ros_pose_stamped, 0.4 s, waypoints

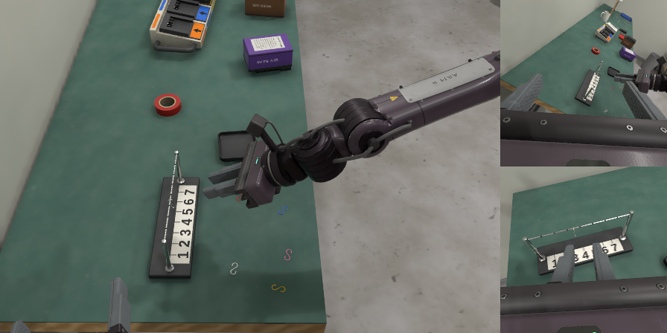R 625 -25 137, 70 46 -54, 55 -83 0, 24. L 487 299 303, 79 -53 -31, -45 -84 31, 110. Camera 157 347 833, 48 -47 -74, -70 -71 0
right_pose: {position: {x: 0.6251, y: -0.0253, z: 0.1368}, orientation: {x: -0.841, y: -0.252, z: -0.458, w: 0.139}}
right_gripper: {position: 0.0239}
left_pose: {position: {x: 0.4875, y: 0.2991, z: 0.3032}, orientation: {x: 0.801, y: -0.108, z: 0.528, w: 0.262}}
left_gripper: {position: 0.1100}

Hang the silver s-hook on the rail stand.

right_pose: {position: {x: 0.6104, y: -0.0423, z: 0.1509}, orientation: {x: -0.854, y: -0.204, z: -0.465, w: 0.112}}
left_pose: {position: {x: 0.4873, y: 0.2993, z: 0.3027}, orientation: {x: 0.801, y: -0.108, z: 0.528, w: 0.262}}
